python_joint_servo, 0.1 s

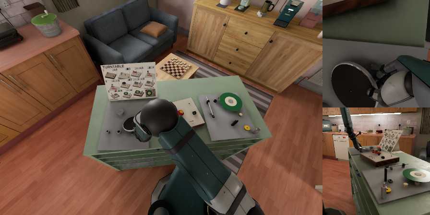R joints -76 58 109 -17 171, 203 548 70, 12 90 -41, 3 -41 -91, 5, tips 18 46 122, 24 68 126, 6 64 126. Torso joints 806. Base. Head 32 58. Camera -1 210 903, 45 28 -85, 53 -85 0
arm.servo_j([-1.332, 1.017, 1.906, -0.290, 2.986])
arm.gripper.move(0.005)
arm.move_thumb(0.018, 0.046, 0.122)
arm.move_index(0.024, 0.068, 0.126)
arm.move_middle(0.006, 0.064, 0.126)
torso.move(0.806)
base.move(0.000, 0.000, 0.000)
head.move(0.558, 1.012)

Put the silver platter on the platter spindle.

arm.servo_j([-1.352, 1.029, 1.875, -0.290, 2.985])
arm.gripper.move(0.000)
arm.move_thumb(0.020, 0.071, 0.108)
arm.move_index(0.022, 0.052, 0.121)
arm.move_middle(0.005, 0.051, 0.120)
head.move(0.561, 1.012)
